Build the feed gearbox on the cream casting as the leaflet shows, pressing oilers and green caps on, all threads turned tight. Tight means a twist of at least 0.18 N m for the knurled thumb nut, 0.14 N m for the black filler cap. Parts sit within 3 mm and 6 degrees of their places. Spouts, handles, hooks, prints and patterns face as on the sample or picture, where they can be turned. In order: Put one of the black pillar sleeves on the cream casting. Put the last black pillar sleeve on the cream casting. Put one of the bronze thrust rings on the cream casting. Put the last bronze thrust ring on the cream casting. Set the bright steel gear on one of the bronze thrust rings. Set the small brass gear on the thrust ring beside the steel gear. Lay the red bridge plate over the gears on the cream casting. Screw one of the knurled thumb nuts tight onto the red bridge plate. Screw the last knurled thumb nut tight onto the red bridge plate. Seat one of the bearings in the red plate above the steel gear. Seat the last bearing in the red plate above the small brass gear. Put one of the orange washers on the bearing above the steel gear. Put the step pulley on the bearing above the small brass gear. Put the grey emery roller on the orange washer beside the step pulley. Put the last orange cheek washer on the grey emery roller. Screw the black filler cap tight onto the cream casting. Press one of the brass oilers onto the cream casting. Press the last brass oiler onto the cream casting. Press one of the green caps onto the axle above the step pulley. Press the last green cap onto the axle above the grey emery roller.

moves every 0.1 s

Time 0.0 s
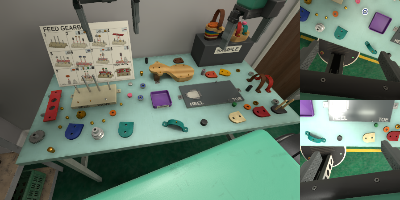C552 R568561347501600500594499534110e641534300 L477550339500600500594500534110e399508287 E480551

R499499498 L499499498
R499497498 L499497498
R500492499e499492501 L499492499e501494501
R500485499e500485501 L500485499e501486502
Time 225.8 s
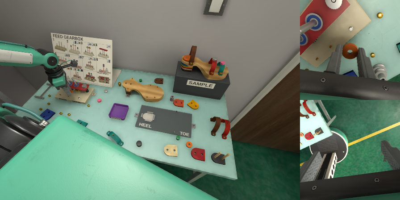C552 R643543280501600499589499454110e647518193 L388646374501600499542499409027e359535305 E527552

L482468534
L482469534501500501500
L483474531
L485480528
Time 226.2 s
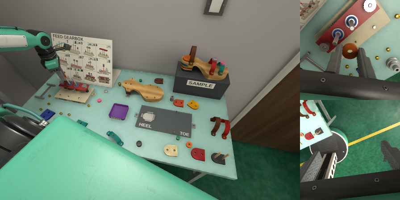C552 R643543280501600499589499454110e647518193 L381634389500600500542500409027e359540307 E527552

L491496517
L496509506
L499508500
hold
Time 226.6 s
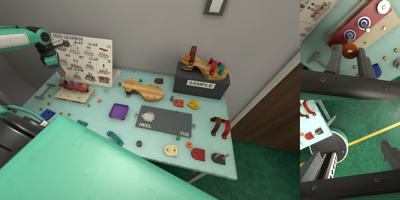C552 R643543280501600499589499454110e647518193 L378635394500600500542500409027e359546309 E527552

hold
hold
L500500499
L500502499
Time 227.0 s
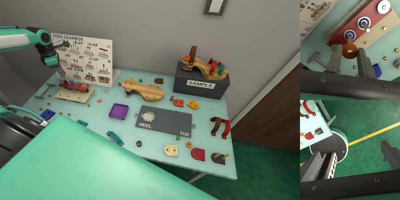C552 R643543280501600499589499454110e647518193 L378635394500600500542500409027e359546309 E527552

L500502499
L500501499
hold
L501500498
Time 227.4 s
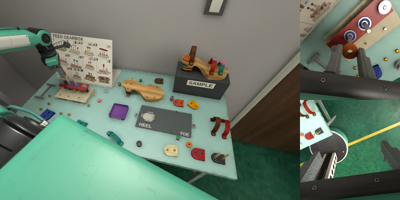C552 R643543280501600499589499454110e647518193 L378636394500600500542500409027e359547309 E527552

hold
hold
L500503499
L500508499
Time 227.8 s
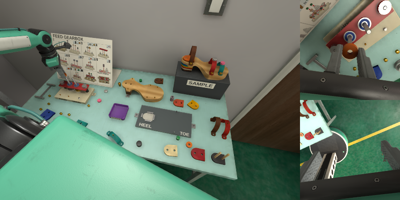C552 R643543280501600499589499454110e647518193 L378638394500600500542500409027e359548309 E527552

L500509499
L500509499
L500515499
L500523498
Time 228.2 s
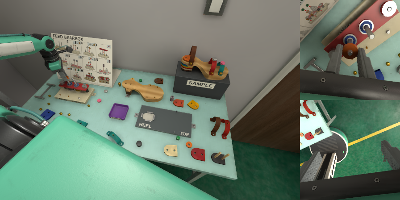C552 R643543280501600499589499454110e647518193 L378644395500600500542500409027e358552310 E527552

L500525498
L500523498
L500516499
L500510498
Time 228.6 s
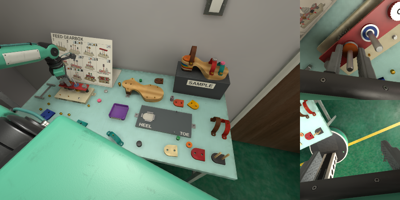C552 R643543280501600499589499454110e647518193 L378653394500600500542500409027e359559311 E527552

L500504498
hold
hold
hold
L500501498500500500511
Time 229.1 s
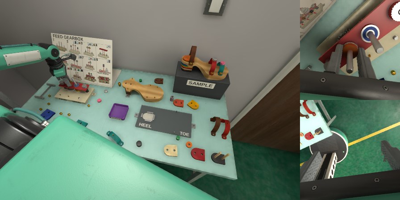C552 R643543280501600499589499454110e647518193 L378653395500600500542500409027e359560311 E527552

hold
hold
hold
L500490499
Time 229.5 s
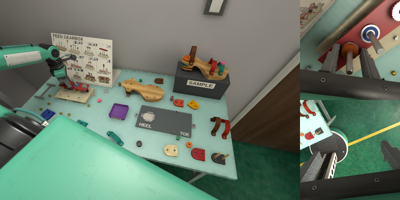C552 R643543280501600499589499454110e647518193 L378654394500600500542500409038e359560311 E527552

L500475498
L500461493
L501454484500499500500
L501459471500498500508
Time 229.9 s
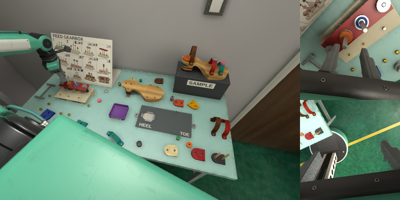C552 R643543280501600499589499454110e647518193 L378638390500600500543500410038e359545309 E527552

L501472457500496500500
L500488448499495499500
L500501444499495499500
L500510444500496500500e507467481
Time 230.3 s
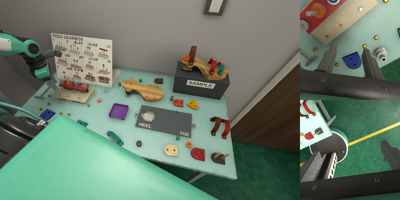C552 R643543280501600499589499454110e647518193 L378634368500600500549500413046e361522299 E527552

L500513445500496500500e508472484
L500514446499495499500e507478487
L501516446499495499500
L500520451500496500500
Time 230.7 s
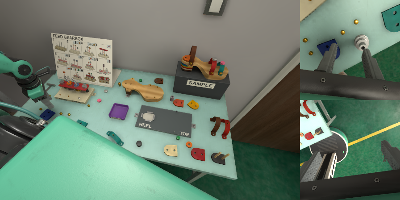C552 R643543280501600499589499454110e647518193 L379641345500600500555500417046e364511292 E527552

L500525459500497500500
L500526473499498500500
L500524487
L500517496
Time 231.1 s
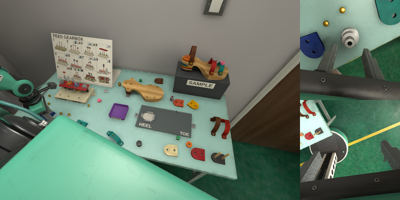C552 R643543280501600499589499454110e647518193 L379652336500600499557499418046e365513296 E527552

hold
hold
hold
hold
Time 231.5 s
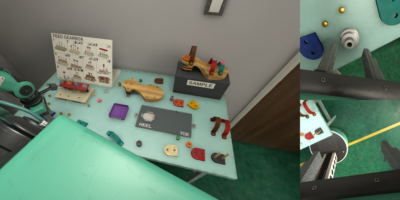C552 R643543280501600499589499454110e647518193 L379653336500600499557499418046e364514297 E527552

L500509499500500500485
L500519499
L500522499
L500518499
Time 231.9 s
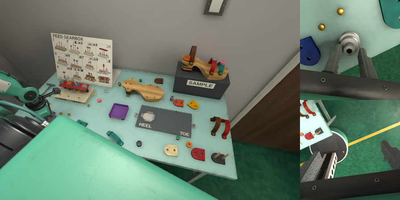C552 R643543280501600499589499454110e647518193 L379660335500600499557499418031e363519300 E527552

L500510499
hold
L500499499
L500499499501500500469
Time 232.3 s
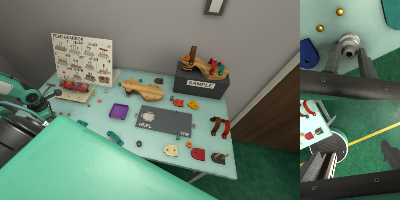C552 R643543280501600499589499454110e647518193 L379662336500600500557499418030e363522302 E527552

hold
L500499499500500500500
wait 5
L499500500
hold
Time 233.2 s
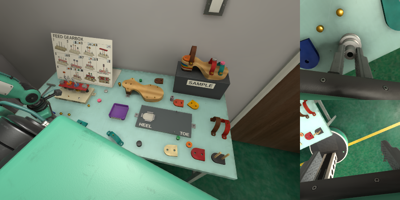C552 R643543280501600499589499454110e647518193 L379662336501600500557500418019e363522302 E527552

hold
hold
L501488504
L502476511
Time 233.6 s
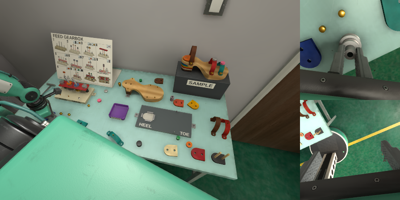C552 R643543280501600499589499454110e647518193 L379661336501600500557499418019e363521301 E527552

L504469523
L507468532
L508468539
L508470541
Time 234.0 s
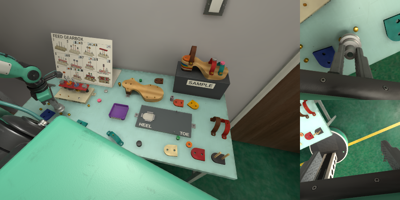C552 R643543280501600499589499454110e647518193 L382646352500600499557499418019e363517297 E527552

L508472541
L507472541e499508507
L508471541e500510510
L508472541e499513512
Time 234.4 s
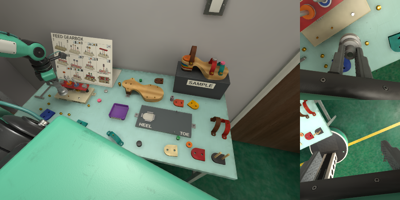C552 R643542280501600499589499454110e647518193 L385634370500600499557499418019e362521300 E527552

L508472541
L508474541
L508479539
L506486534
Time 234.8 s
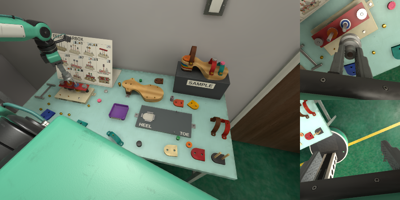C552 R643543280501600499589499454110e647518193 L388625388500600499557499418019e361530306 E527552

L503498520
L502509507
L501508500
hold
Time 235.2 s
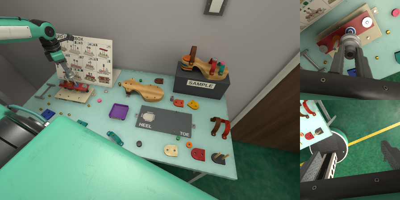C552 R643543280501600499589499454110e647518193 L389627392500600500557500418019e361538309 E527552

hold
hold
hold
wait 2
L500498497
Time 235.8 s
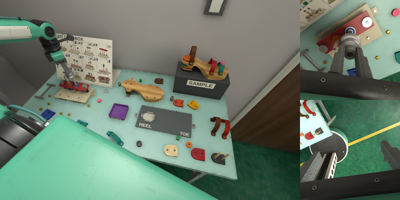C552 R643543280501600499589499454110e647518193 L389627392500600500557500418019e361537309 E527552

hold
hold
hold
L500500499
L500501499
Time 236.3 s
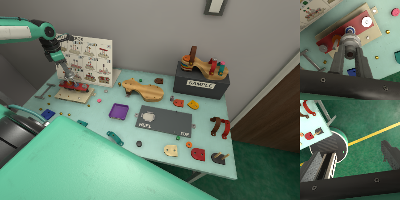C552 R643543280501600499589499454110e647518193 L389627392500600500557500418019e361537309 E527552

L500501498
L501500498e501500502
Le501500502
L500499499
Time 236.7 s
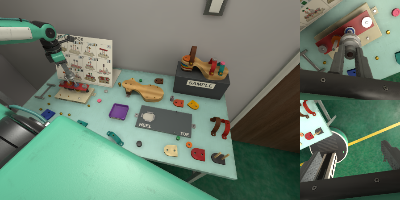C552 R643543280501600499589499454110e647518193 L389628391500600500557500418019e361537310 E527552

hold
hold
L501503499
L501508499
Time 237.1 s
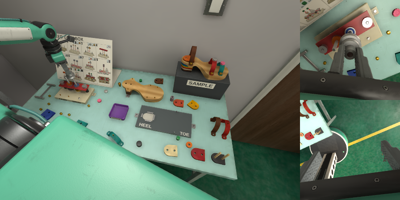C552 R643543280501600499589499454110e647518193 L389629392500600500557500418019e361538310 E527552

L501509499
L500508499
L500514498
L500521498
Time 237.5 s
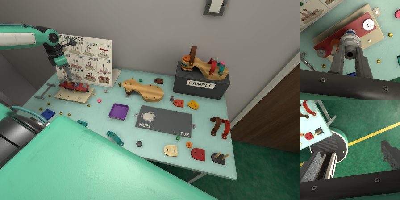C552 R643543280501600499589499454110e647518193 L389635392500600500557500418019e361542311 E527552

L500524498
L500523498
L500516498
L500510498
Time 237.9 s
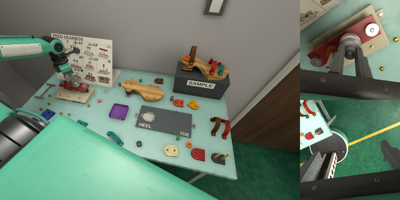C552 R643543280501600499589499454110e647518193 L389645392501600500557500418019e360551312 E527552

L500503498
hold
hold
hold
L500501498500500500511
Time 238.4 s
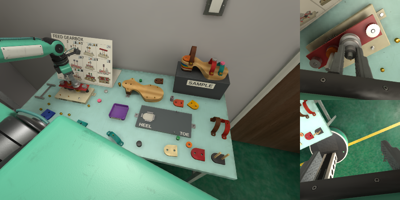C552 R643543280501600499589499454110e647518193 L389646392500600500557500418019e359552312 E527552

hold
hold
hold
L500492499
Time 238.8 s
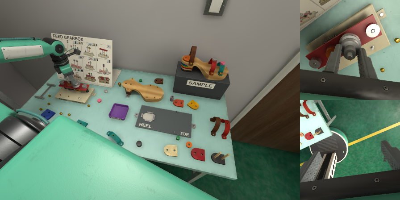C552 R643543280501600499589499454110e647518193 L389646392500600500557500418030e359552312 E527552

L501479499e503481501
L512471497
L531474494
L533483495e498513500
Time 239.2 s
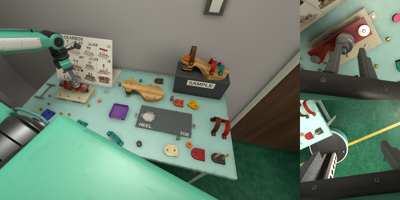C552 R643543280501600499589499454110e647518193 L396637391500600500557500418030e361545312 E527552

L516493497e496523499
Le496522498
Le497518498
Le497515497
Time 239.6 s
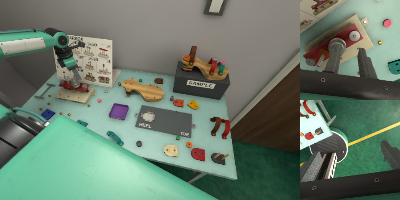C552 R643543280501600499589499454110e647518193 L400635391500600500557500418030e359552311 E527552

hold
Le499511500
L500499498
Le499509500
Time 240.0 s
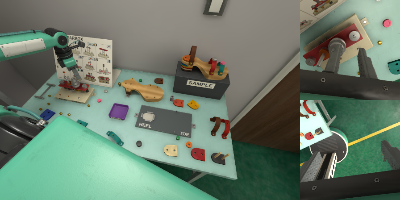C552 R643543280501600499589499454110e647518193 L400635391500600500557500418030e358555310 E527552

hold
hold
Le499507501
hold
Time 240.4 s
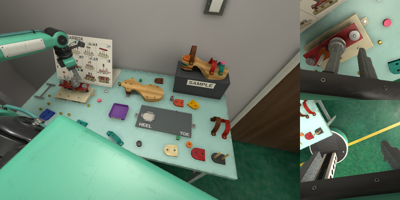C552 R643542280501600499589499454110e647518193 L400634391500600500557500418030e358557310 E527552

L500499499
hold
Re501500501 Le500507500
hold
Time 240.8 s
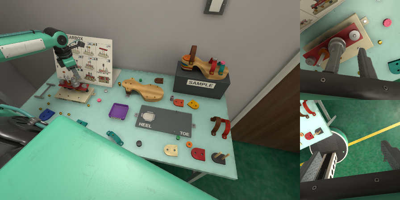C552 R643542280501600499589499454110e647518193 L399635390500600500557500418030e358557309 E527552

L512499498500500500516
L533501495
L548502493
L552503493e512520520
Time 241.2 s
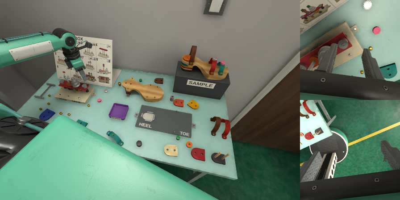C552 R643542280501600499589499454110e647518193 L412635389500600500557500418046e360563313 E527552

L552505493e515519522
L552505494
L552505493
L552505493
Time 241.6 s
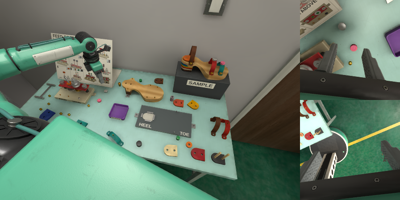C552 R643543280501600499589499454110e647518193 L434638387500600500557500418046e367572322 E527552

L552505493
L551505494
L552505493
L552506493
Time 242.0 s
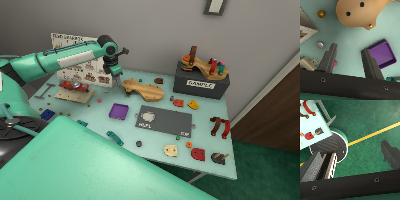C552 R643543280501600499589499454110e647518193 L454640385500600500557500418046e379583333 E527552

L551505493e536519524
L551505493
L551505494
L551506493
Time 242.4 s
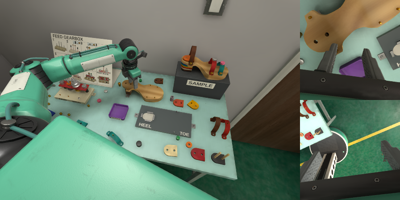C552 R642543280501600499589499454110e647518193 L479643382500600500557500418046e394591342 E527552

L552505493
L551505494
L551506494
L551505493e547511512
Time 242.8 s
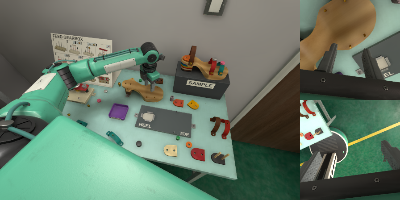C552 R642543280501600499589499454110e646518193 L502646379500600500557500418046e414598349 E527552

L551505493e547504512
L551507493e547502510
L547509494e545503507
L542512495
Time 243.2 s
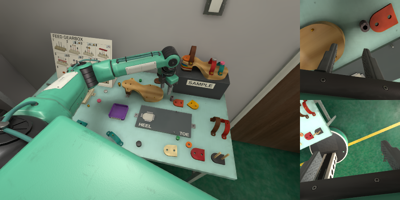C552 R642543280501600499589499454110e646518193 L524649376500600500557500418046e433600353 E527552

L530514496
L514516497
L503513499
L499506500
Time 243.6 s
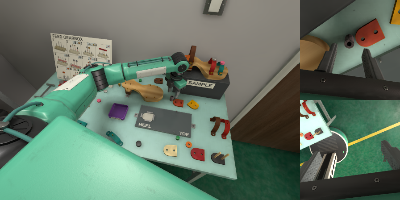C552 R642543279501600499589499454110e646518193 L532655375500600500557500418046e441603352 E527552

hold
hold
hold
hold
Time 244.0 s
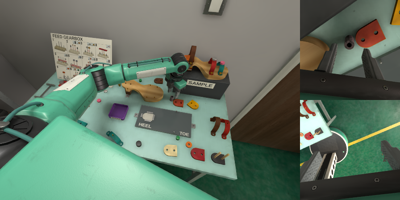C552 R642543280501600499589499454110e646518193 L532656375500600500557500418046e441603352 E527552

hold
L497499500
hold
L498499500
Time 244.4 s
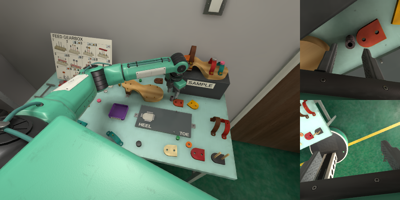C552 R642543280501600499589499454110e646518193 L532656375500600500557500418046e441603352 E527552

hold
hold
L499509500500500500485
L499519499
L499522499
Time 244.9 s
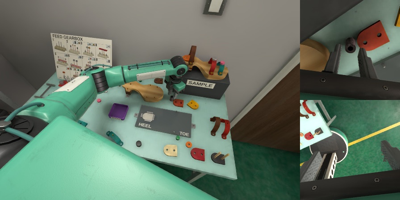C552 R642543280501600499589499454110e646518193 L532661376500600500557500418031e441605352 E527552

L499519499
L499511499
hold
hold
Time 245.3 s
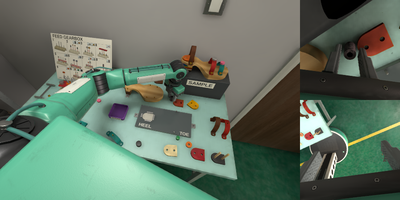C552 R642543280501600499589499454110e646518193 L532666375500600500557500418031e442607350 E527552

L499499500500500500469
hold
hold
hold
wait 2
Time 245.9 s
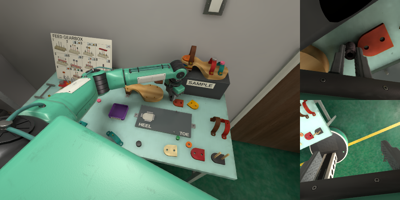C552 R642543280501600499589499454110e646518193 L532666376500600500557500418018e442607351 E527552

L497485499
L494469500
L484460501
L473459502500501500500e476482506
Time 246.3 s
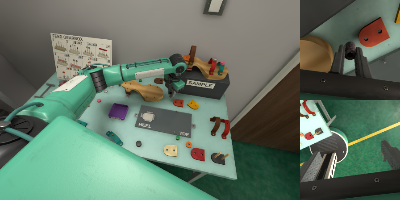C552 R642543279501600499589499454110e646518193 L529655376500600500557500418018e438603352 E527552

L461465504e465481504
L454474505500501500500
L449482506499502500500
L447488506499502500500
